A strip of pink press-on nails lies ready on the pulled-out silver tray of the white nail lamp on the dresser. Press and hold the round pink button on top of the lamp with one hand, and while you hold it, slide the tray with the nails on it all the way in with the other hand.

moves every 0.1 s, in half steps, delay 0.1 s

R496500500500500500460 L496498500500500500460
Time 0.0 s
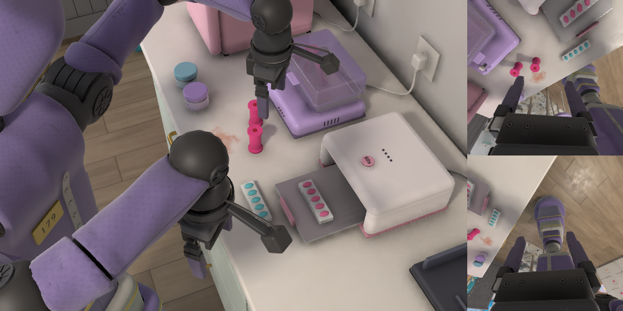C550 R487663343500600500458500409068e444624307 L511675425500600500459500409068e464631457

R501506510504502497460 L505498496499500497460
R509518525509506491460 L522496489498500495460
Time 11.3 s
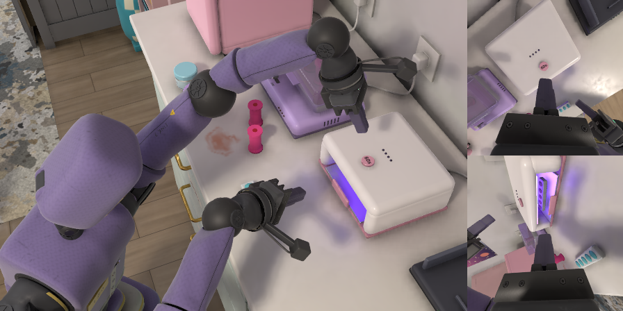C550 R522696389568547556466588467000e461683315 L549676407537592485464500407000e484663420

L494502499
hold
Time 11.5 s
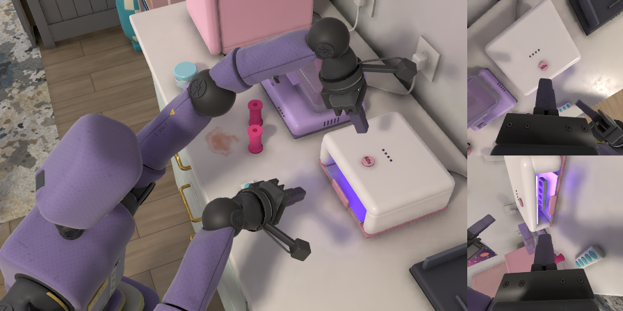C550 R522696389568547556466588467000e461683315 L549676407537592485464500407000e483663420

hold
R497500498500500500540 L494502499500500500540
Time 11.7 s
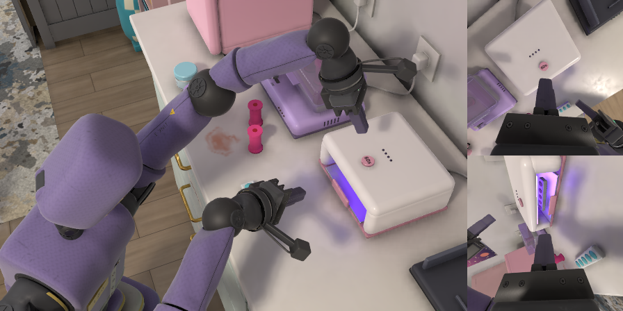C550 R522696389568547556466588467000e461683315 L549676407537592485464500407000e483663420

R497500498500500500540 L494502499500500500540
R497498498500500500540 L494500499500500500540
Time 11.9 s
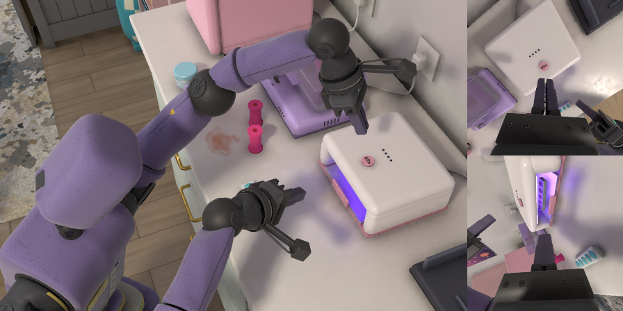C550 R522696389568547556466588467000e461683315 L549677407537592485464500407009e483663420

R496498500500500500540 L494500499500500500540
R496498500500500500540 L494500499500500500537
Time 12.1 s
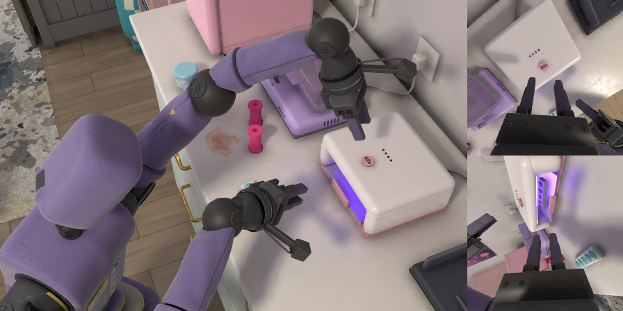C550 R522696389568548556466588467022e461683315 L549676407537592485464500407038e483663420

R496500500500500500539
hold
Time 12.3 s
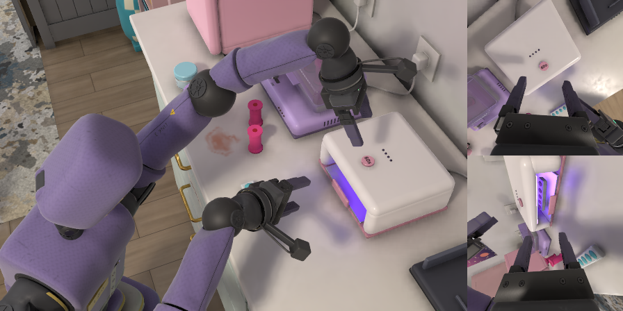C550 R522696389568548556465588467051e461683315 L549676407537592485464500407066e483663420

hold
hold
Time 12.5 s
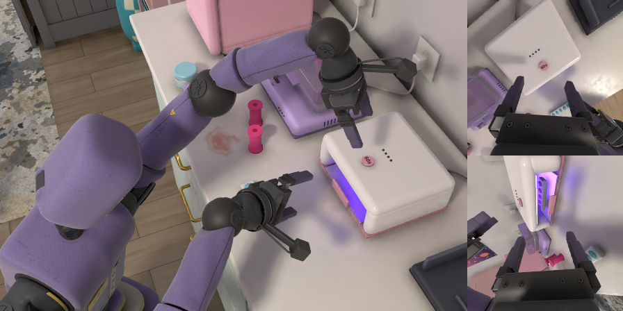C550 R522696389568548556465588467068e461683315 L549676407537592485464500407068e483663420

R498498499
hold
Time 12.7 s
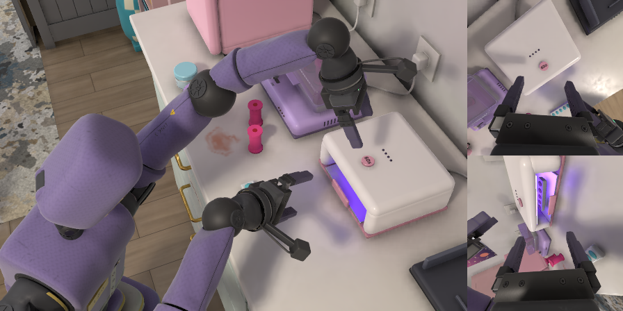C550 R522696389568548556465588467068e461683315 L549676407537592485464500407068e483663420

hold
hold
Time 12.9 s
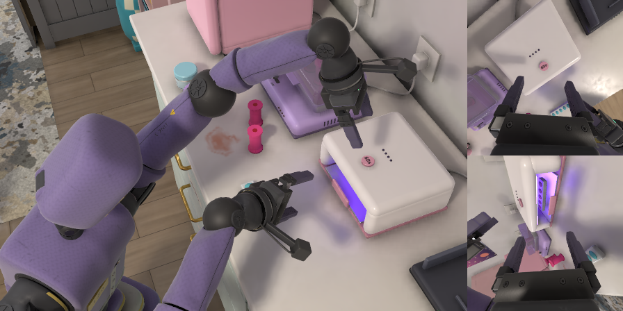C550 R522696389568548556465588467068e461683315 L549676407537592485464500407068e483663420

hold
hold
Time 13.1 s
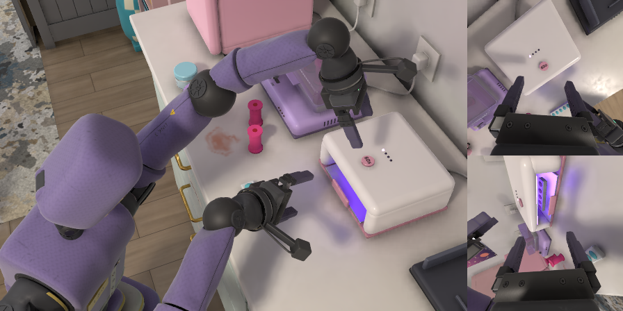C550 R522696389568548556465588467068e461683315 L549676407537592485464500407068e483663420

hold
hold
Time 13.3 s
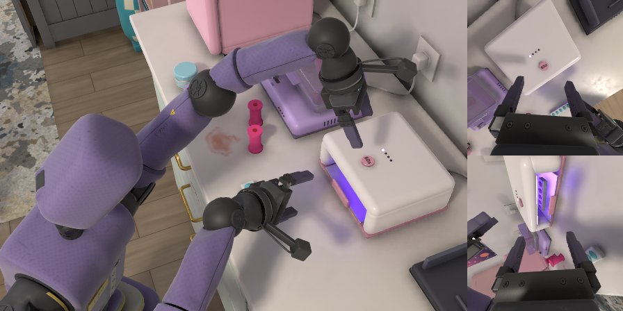C550 R522696389568548556465588467068e461683315 L549676407537592485464500407068e483663420

hold
hold
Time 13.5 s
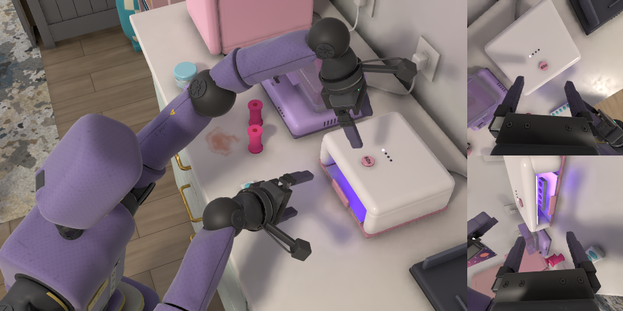C550 R522696389568548556465588467068e461683315 L549676407537592485464500407068e483663420

hold
hold
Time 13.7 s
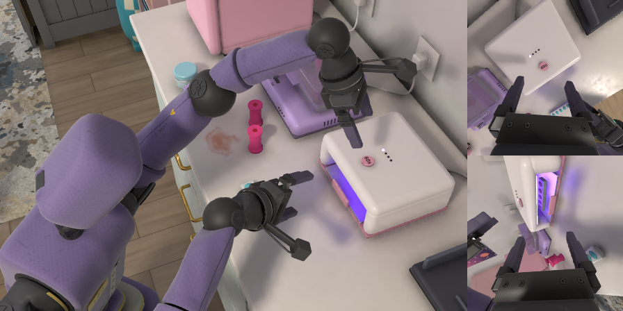C550 R522696389568548556465588467068e461683315 L549676407537592485464500407068e483663420

hold
hold
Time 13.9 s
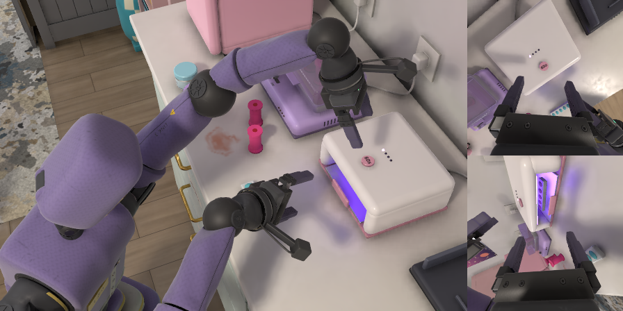C550 R522696389568548556465588467068e461683315 L549676407537592485464500407068e483663420

hold
hold
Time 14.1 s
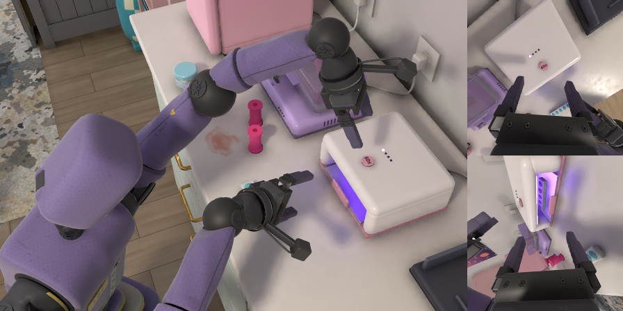C550 R522696389568548556465588467068e461683315 L549676407537592485464500407068e483663420

done
